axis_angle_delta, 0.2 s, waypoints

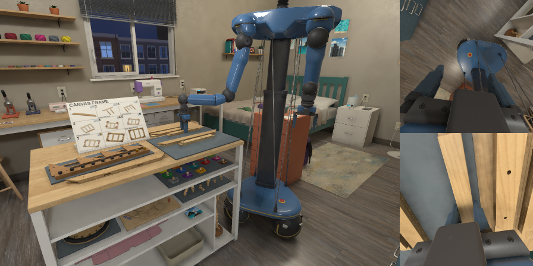R 326 -550 22, 0 0 -100, -48 -88 0, 29. L 236 206 115, 0 0 -100, 0 -100 0, 94. Base. Camera 1578 124 472, -87 -38 -31, -40 92 -1

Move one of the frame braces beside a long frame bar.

right position: -0.8 1.8 5.0; rotation: -0.23 -0.30 -0.92 0.3; gripper: 0.0
left position: 0.0 0.0 0.1
base: 0.0 0.0 0.0
